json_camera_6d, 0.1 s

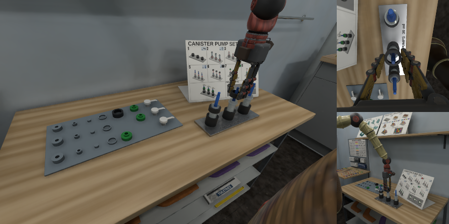R 268 -83 594, -6 81 58, 49 53 -70, 43. Base. Camera 397, 6 -82 -57
{"arm": {"position": [0.268, -0.083, 0.594], "rotation": [0.872, -0.241, 0.426, 0.486, 0.528, -0.697], "gripper": 0.043}, "base": [0.000, 0.000, 0.000]}

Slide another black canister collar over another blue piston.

{"arm": {"position": [0.268, -0.078, 0.597], "rotation": [0.867, -0.237, 0.437, 0.493, 0.526, -0.693], "gripper": 0.041}, "base": [0.000, 0.000, 0.000]}
